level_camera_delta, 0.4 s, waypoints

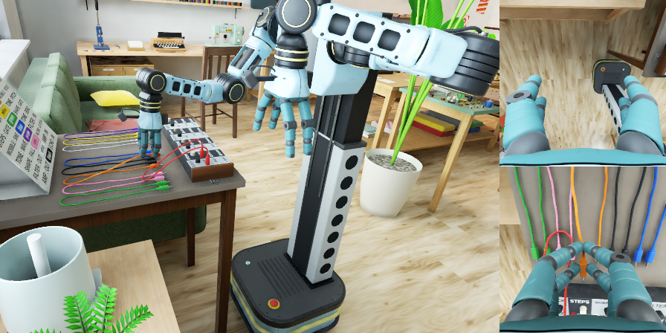R -280 452 928, -7 99 -9, -44 6 90, 0, tips 19 -6 132, 19 7 132, -19 11 131, -19 -10 131. L 80 234 597, 0 100 0, -43 0 90, 112, tips 19 66 131, 19 -66 131, -19 -66 131, -19 66 131. Base. Camera 525, 4 46 89, 100 -8 0

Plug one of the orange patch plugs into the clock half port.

R527445505449489524500t500523487i500467477m500468481r500531481 L501500501 B500500500
